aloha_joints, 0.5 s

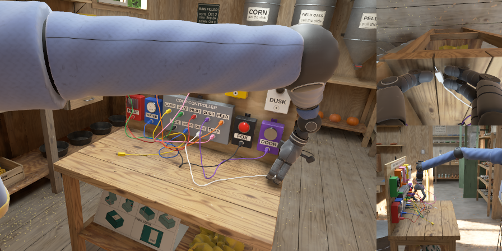R joints 97 44 -126 57 -61 36 -74, 915 -546 8, -1 28 -96, -100 -5 -1, 21, tips 0 -24 159, 15 20 160, -15 20 160. Torso joints 723. Base. Camera -8 -683 542, 80 48 -37, 54 -84 8
[1.692, 0.767, -2.193, 1.002, -1.059, 0.622, -1.298, 0.14, 0.000, -0.024, 0.159, 0.015, 0.020, 0.160, -0.015, 0.020, 0.160, 0.723, 0.000, 0.000, 0.000]

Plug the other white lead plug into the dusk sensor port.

[1.683, 0.764, -2.192, 0.995, -1.052, 0.622, -1.298, 0.10, 0.000, -0.022, 0.159, 0.015, 0.013, 0.160, -0.015, 0.019, 0.160, 0.722, 0.000, 0.000, 0.001]
